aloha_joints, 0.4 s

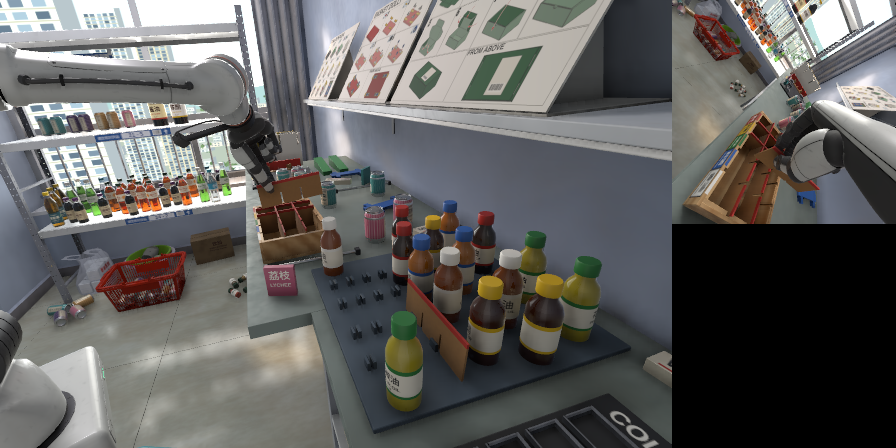R joints 8 2 94 25 73 -119, 637 64 1009, 36 -1 -93, 33 93 12, 0, tips 21 57 176, 33 75 178, 9 76 177, -14 60 80, -31 59 72. Torso joints 305. Base. Camera 291 -667 1219, 55 74 -39, 78 -63 -8
[0.145, 0.031, 1.645, 0.430, 1.270, -2.069, 0.00, 0.021, 0.057, 0.176, 0.033, 0.075, 0.178, 0.009, 0.076, 0.177, -0.014, 0.060, 0.080, -0.031, 0.059, 0.072, 0.305, 0.000, 0.000, 0.000]

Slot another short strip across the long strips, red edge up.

[0.109, 0.024, 1.722, 0.479, 1.196, -2.075, 0.00, 0.024, 0.079, 0.167, 0.031, 0.063, 0.173, 0.008, 0.067, 0.172, -0.014, 0.060, 0.079, -0.030, 0.059, 0.072, 0.305, 0.000, 0.000, 0.000]
